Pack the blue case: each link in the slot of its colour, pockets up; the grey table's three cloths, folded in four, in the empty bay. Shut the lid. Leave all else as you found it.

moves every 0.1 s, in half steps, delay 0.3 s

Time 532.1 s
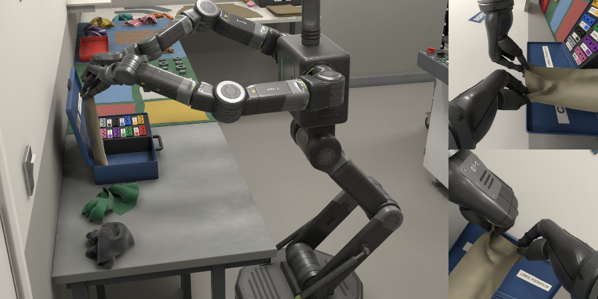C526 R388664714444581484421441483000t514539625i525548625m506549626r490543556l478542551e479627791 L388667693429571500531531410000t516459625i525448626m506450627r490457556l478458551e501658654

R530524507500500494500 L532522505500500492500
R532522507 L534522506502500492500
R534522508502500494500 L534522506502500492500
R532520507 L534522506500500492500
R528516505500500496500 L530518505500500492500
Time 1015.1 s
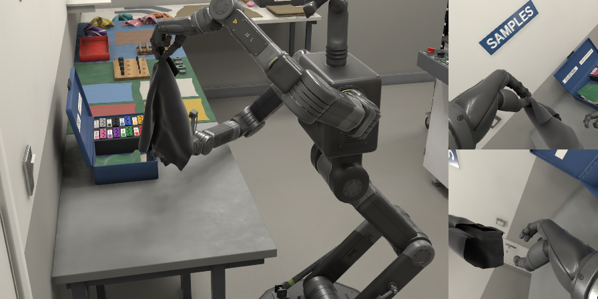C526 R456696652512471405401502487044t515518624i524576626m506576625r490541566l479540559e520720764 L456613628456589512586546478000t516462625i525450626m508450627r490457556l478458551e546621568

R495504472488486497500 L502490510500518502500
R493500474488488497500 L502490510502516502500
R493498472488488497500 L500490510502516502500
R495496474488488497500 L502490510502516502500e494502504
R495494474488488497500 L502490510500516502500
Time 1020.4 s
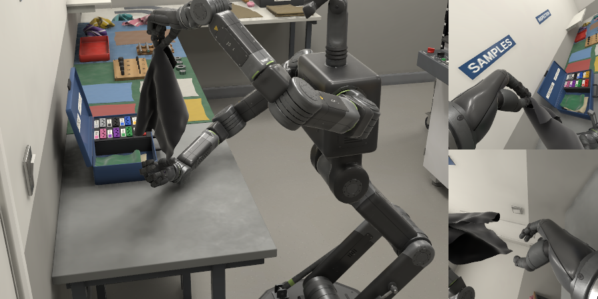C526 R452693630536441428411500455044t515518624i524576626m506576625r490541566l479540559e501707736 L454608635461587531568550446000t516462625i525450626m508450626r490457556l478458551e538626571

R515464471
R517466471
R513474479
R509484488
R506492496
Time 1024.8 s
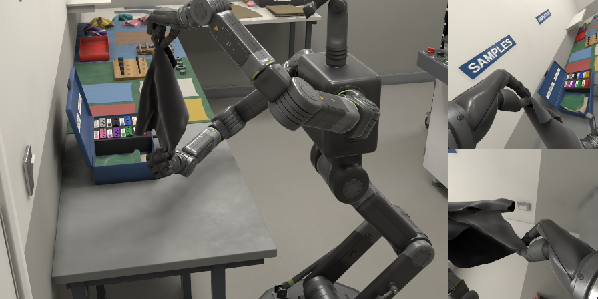C526 R457680619536441428411500455000t515538625i523547625m508549626r490541559l479541554e500706731 L455608635461587531568550446000t516462625i525450626m508450626r490457556l478458551e538626571

Rr499501499
Rr499501499
hold
Rr500501499
Rl500500499
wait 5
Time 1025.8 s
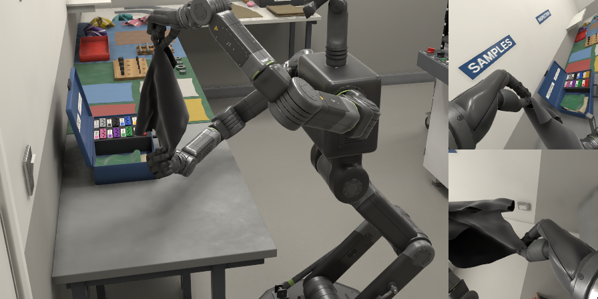C526 R457680619536441428411500455000t514538625i523547625m506549626r490543556l478542551e500706731 L455608635461587531568550446000t516462625i525450626m508450626r490457556l478458551e538626571

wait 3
R498496502502500502500 L506498502500502500500
R492496500504500504500 L508500500
R482494495508502508500 L508500498498504500500
R476494491512506511500 L510502496498504500500
R470492491513506513500 L514502495498506498500
R470492489515506515500 L518504493498508498500
R472490491515506515500 L520504491498510498500
R476490495515508515500 L522506491498510498500
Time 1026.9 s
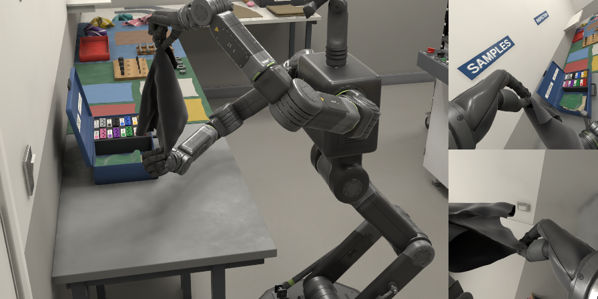C526 R454680618538447424410498457000t514538625i523547625m506549626r490543556l478542551e498702729 L456608634462587531567549444000t516462625i525450626m508450626r490457556l478458551e539627570

R480488501515508515500 L522506491498510498500
R482486505515508515500 L522506491498510498500
R484486507515506513500 L522506491496510498500
R488486507513506513500 L523508489496510496500
R488484509513506515500 L525508489496510496500
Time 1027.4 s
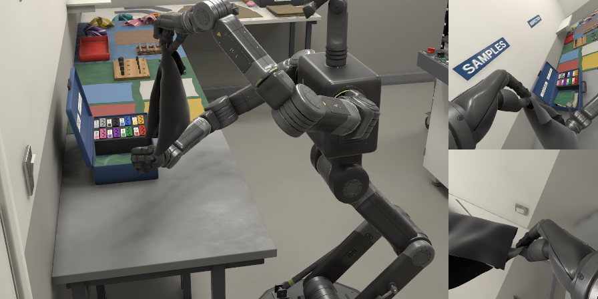C526 R447679615539462416408491461000t514539625i523547625m506549626r490543556l478542551e494695727 L461610631466588533563547438000t516462625i525450626m508450626r490457556l478458551e540629568

R490484510515506515500 L525506487498510498500e511506488
R490484510515506515500 L523506489496510498500e510504490
R490486510515506515500 L523506487496510498500e510506490
R490486510515506513500 L523508487496510498500
R492486510515506513500 L523508487496512498500
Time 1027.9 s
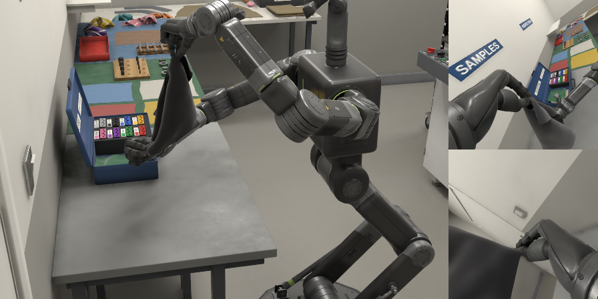C526 R442677616538478410408485465000t514539625i523547625m506548626r490543556l478542551e491689731 L466612628471590533559544432000t516462625i525450626m508450626r490457556l478458551e542631565

R495486512513506515500 L521508487496512498500
R499488516513506515500 L521508485496510498500
R503488518515508515500 L523508485496510496500
R507488520515508515500 L523506487496510498500
R509490522515506515500 L523506487496510498500
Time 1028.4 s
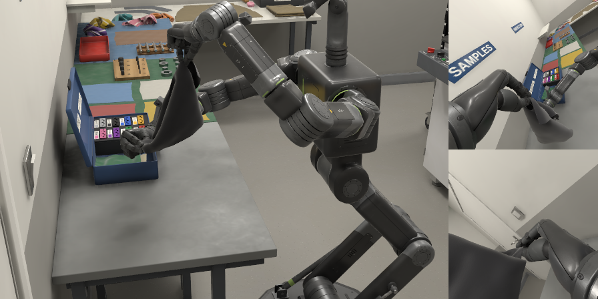C526 R440674617535495406408478467000t514539625i523547625m506548626r490543556l478542551e488682735 L472615624476591533552541425000t516462625i525450626m508450626r490457556l478458551e544633563

R509490522515506515500 L523508485496510498500
R509488520513506513500 L521510485496510498500
R511490521513506513500 L521510485496510498500
R511490521515506515500 L521508487496510498500
R511490521515506515500 L521508487496510498500
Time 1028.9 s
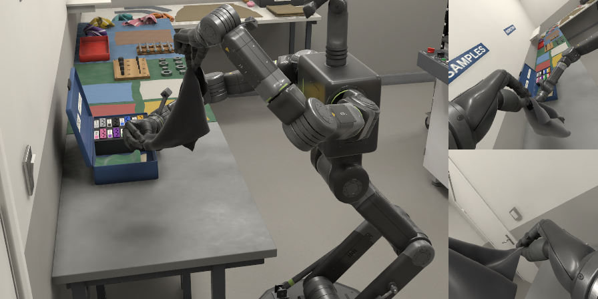C526 R440673622528511405410470470000t514539625i523547625m506548626r490543556l478542551e487677742 L477618619481593532547538420000t516462625i525450626m508450626r490457556l478458551e546635561

R509488520515506515500 L521510485496510498500
R509490522515506515500 L519512485496510498500
R511490521515504515500 L517514485494510498500
R511490521513504513500 L517512485494510498500
R513486521513502513500 L517512485496510498500
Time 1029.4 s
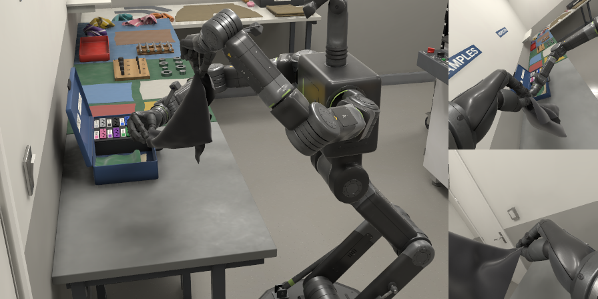C526 R442672627520526406412463471000t514539625i523547625m506548626r490543556l478542551e487672749 L482621615485594531540534415000t516462625i525450626m508450626r490457556l478458551e548637559

R513486521515500513500 L517514485496510498500
R515484521515496515500 L515514485496510498500e508504494
R517484519515494513500 L515514485496510498500
R519482521515492513500 L515514485496510500500
R519482521515492513500 L517516485494510500500
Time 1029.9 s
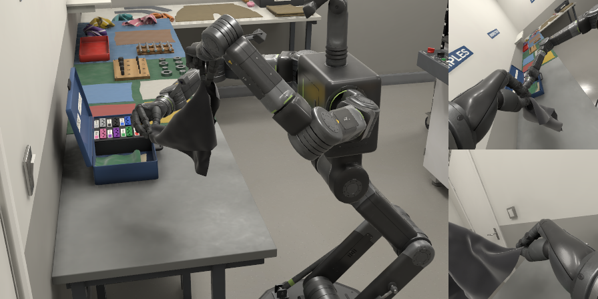C526 R444670632514540409416456468000t514539625i523547625m506548626r490543556l478542551e487662755 L486625610489595528533530411000t516462625i525450626m508450626r490457556l478458551e549639558

R517482521515492513500 L517514485496510500500
R517482521515492513500 L515516485496510498500
R517482519515492513500 L513516487496508498500
R519482519515492513500 L511518486494508498500
R519482519515492513500 L511518486496508500500
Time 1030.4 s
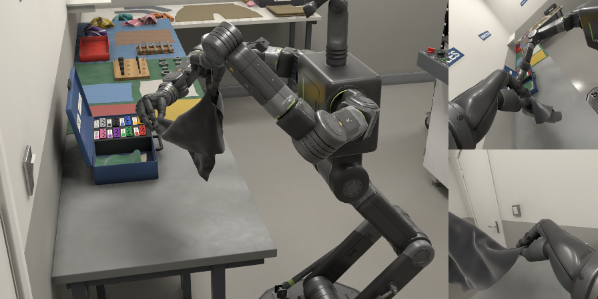C526 R448667636513553416424452457000t514539625i523547625m506549626r490543556l478542551e489647759 L490629606492596526525527407000t516462625i525450626m508450626r490457556l478458551e551641557

R517482521515494513500 L509518484496508500500
R519482519517492513500 L507518486496508500500
R519482519517492513500 L507520486496508500500
R519484519515492513500 L505520488496508500500
R519486517515492513500 L503520488496508500500
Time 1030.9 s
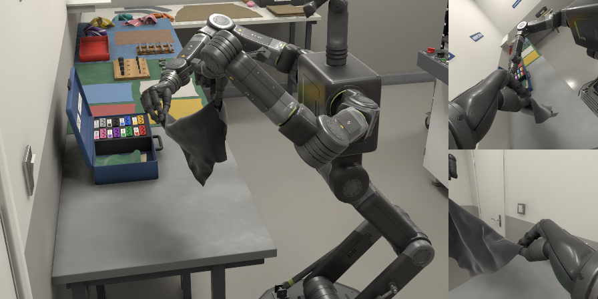C526 R452663641512565425432450446000t514539625i523547625m506549626r490543556l478542551e493632761 L492634601495597523519524405000t516462625i525450626m508450626r490457556l478458551e552643555

R521486517515492513500 L503522488496506500500
R519486515515494515500 L503522488496506500500
R521488515515492515500 L503522488496506500500
R521490513515492513500 L501522488496506500500
R519490513515492513500e516476493 L499522488496506500500e504504498
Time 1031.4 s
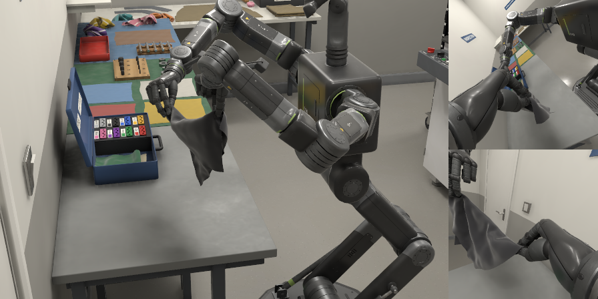C526 R456660646508576436442451435000t514539625i523547625m506549626r490543556l478542551e500618760 L493640597497598521512521403000t516462625i525450626m508450626r490457556l478458551e553646555

R519488513515492513500e529462489 L497520488
R519488515515494513500e533456485 L494520490498504500500
R523488513515494513500e533456485 L494520490
R523490513517492513500 L492520492498502500500
R521490515517492513500 L490520492498502500500
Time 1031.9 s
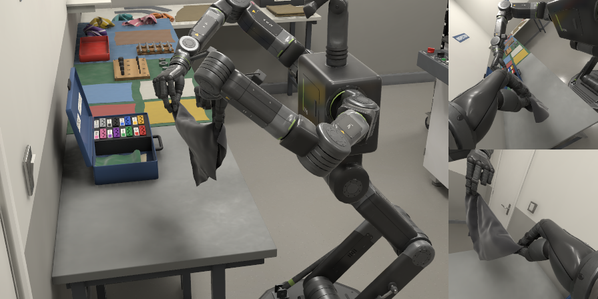C526 R461659649502585447453454425000t514539625i523547625m506549626r490543556l478542551e506609759 L493647593498598518508518402000t516462625i525450626m508450626r490457556l478458551e553647554

R521490515515492513500 L488520493
R519490513515492513500 L488520493
R519492513513494513500 L490514496
R518492511514494511500 L494508498
R514494509510496508500 L496504498
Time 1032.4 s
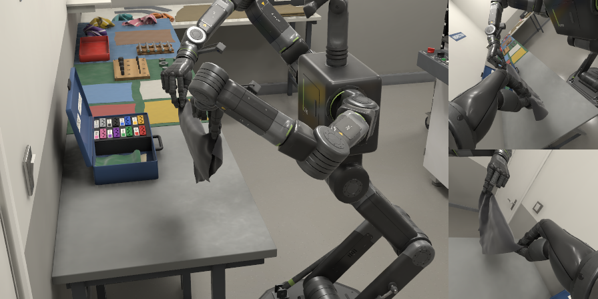C526 R466657653495591459463460416000t514539625i523547625m506549626r490543556l478542551e514599756 L490652590499599517506517402000t516462625i525450626m508450626r490457556l478458551e552649554

R510494506506496504500 L496504500
R506496506504498502500
hold
hold
hold
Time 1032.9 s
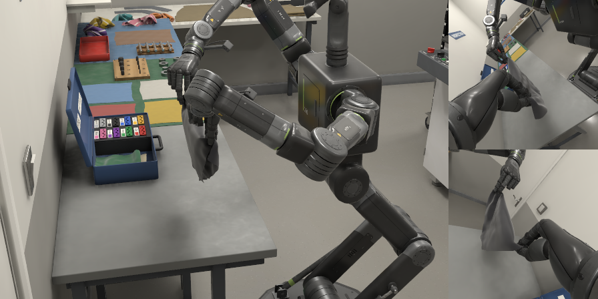C526 R469656655489594467470465411000t514539625i523547625m506549626r490543556l478542551e520594754 L488655589499599517506517402000t516462625i525450626m508450626r490457556l478458551e551650555

hold
hold
hold
hold
hold
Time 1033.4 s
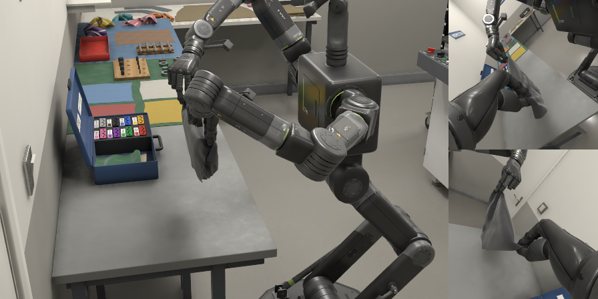C526 R469655655489594468470466411000t514539625i523547625m506549626r490543556l478542551e520593754 L488655589499599517506517402000t516462625i525450626m508450627r490457556l478458551e551650555

hold
B499500500
B492499500
B479497500
B465494500
R518490507498500502500 B454493500
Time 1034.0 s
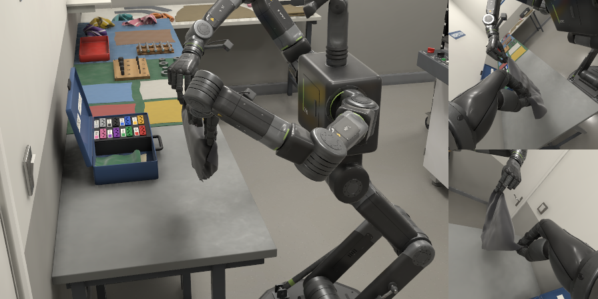C526 R469656655489594468470466411000t514539625i523547625m506549626r490543556l478542551e520593754 L488656589499599517506517402000t516462625i525450626m508450627r490457556l478458551e552650555

L514492507 B446492500
B442491500
R496502500 B442491500
B447492500
B455493500
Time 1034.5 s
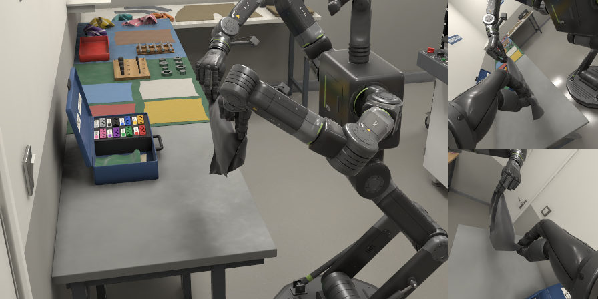C526 R492655663488594467470465411000t514539625i523547625m506549626r490543556l478542551e540593762 L511655597498599517506517402000t516462625i525450626m508450627r490457556l478458551e571650561

B466494500
B478496500
hold
hold
hold
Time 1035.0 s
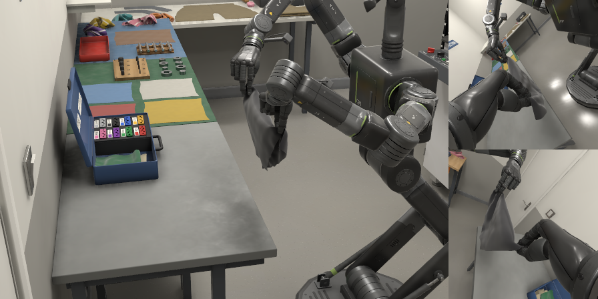C526 R515655672488594467470465411000t514539625i523547625m506549626r490543556l478542551e564593770 L534655605498599517506517402000t516462625i525450626m508450627r490457556l478458551e596650571

hold
hold
hold
hold
hold
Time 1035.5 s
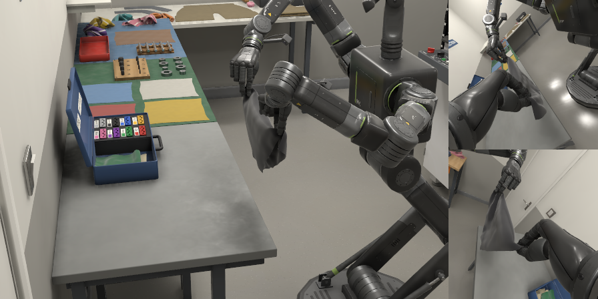C526 R514656672489594468470466411000t514539625i523547625m506549626r490543556l478542551e566593771 L533656605499599517506517402000t516462625i525450626m508450627r490457556l478458551e597650571

hold
hold
hold
hold
R504506504 L504502504
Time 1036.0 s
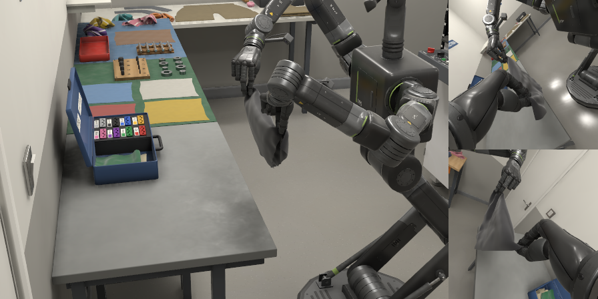C526 R515655672489594468470466411000t514539625i523547625m506549626r490543556l478542551e566593771 L534656605499599517506517402000t516462625i525450626m508450627r490457556l478458551e597650572

R506520504 L504510504
R508538504500502500500 L502520504500498500500
R508550502 L502524504
R510554502498502502500 L504530506500498500500
R510556504 L504534506500498500500
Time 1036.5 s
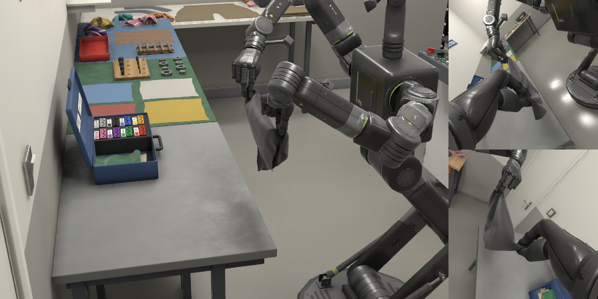C526 R515658672489594468470466411000t514539625i523547625m506549626r490543556l478542551e565594771 L534657606499599517506517402000t516462625i525450626m508450627r490457556l478458551e598651571

R512554505498502500500 L504536506500498500500
R510556504 L504536506500498500500
R510556504500502500500 L502534506500498500500
R508556504498504502500 L500534506500498500500
R508556502 L500536506500496500500
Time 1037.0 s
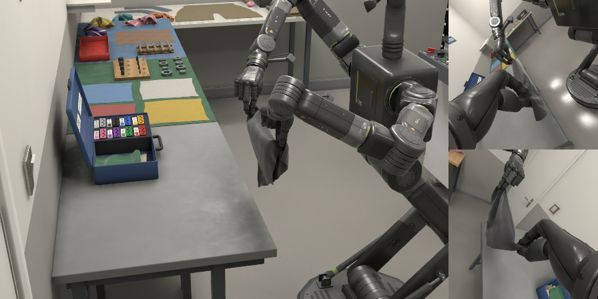C526 R517673672488594467468465412000t514539625i523547625m506549626r490543556l478542551e559600773 L534666607499599517508517402000t516462625i525450626m508450627r490457556l478458551e601655569

R506556502498504502500 L500536506
R504558502 L498534506500498502500
R502556502496504502500 L496534506500498502500e508506496
R502556502 L498530504500498500500
R502558502496504502500 L498526504500498500500
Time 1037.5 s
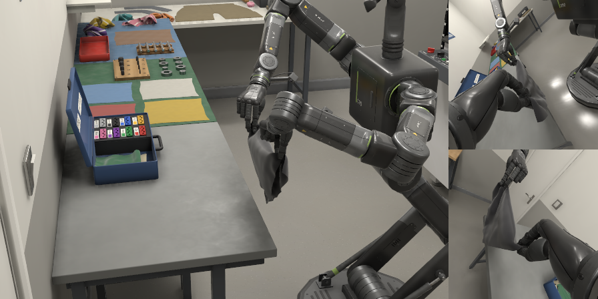C526 R519687672486593466466463413000t514539625i523547625m506549626r490543556l478542551e550610774 L534676607499599517510517402000t516462625i525450626m508450627r490457556l478458551e604659568

R502556500e470556501 L498522504500498500500
R502556500496504502500e474552503 L498518504
R500546502 L500514504
R502534502 L502510504500498500500
R502516502 L502504504
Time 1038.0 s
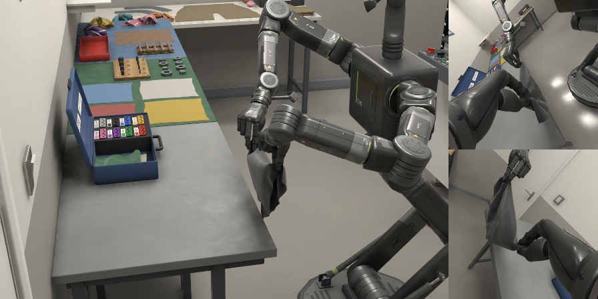C526 R519702672484592464464461415000t514539625i523547625m506549626r490543556l478542551e542624776 L533683608498598517512517402000t516462625i525450626m508450627r490457556l478458551e605661568

hold
L502498502
hold
hold
hold
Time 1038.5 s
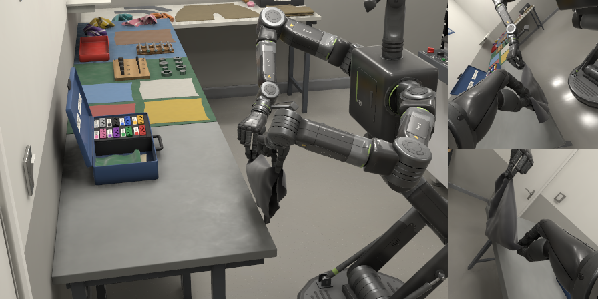C526 R519709672484591463464460416000t514539625i523547625m506549626r490543556l478542551e539631775 L532686608498598517513517402000t516462625i525450626m508450627r490457556l478458551e606662567

hold
hold
R498500502 L494498502500498500500
R494502502498500500500 L486502499500496500500
R490502502 L474508497502492500500
R488502501 L464514494502490502500
